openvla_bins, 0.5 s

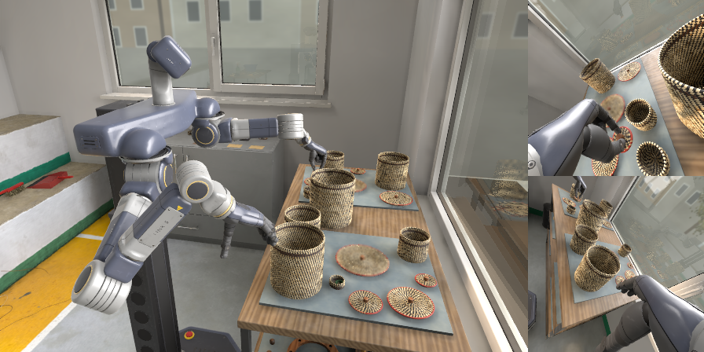R -43 167 868, 4 91 41, 85 -24 47, 96, tips 15 -12 123, 21 106 124, 4 106 125, -13 107 122, -28 104 102. L 248 -33 1644, 5 92 39, -98 11 -14, 3, tips 15 -32 124, 16 -56 126, 7 -44 65, -10 -43 57, -22 -42 52. Base. Camera 752, -1 -92 -39

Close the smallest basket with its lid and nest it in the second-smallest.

128 127 129 128 128 128 255 128 128 128 128 128 128 128 128 128 128 128 128 128 128 128 127 110 94 128 150 138 2 128 128 128 128 128 128 128 128 128 128 128 128 128 128 128 128 128 128
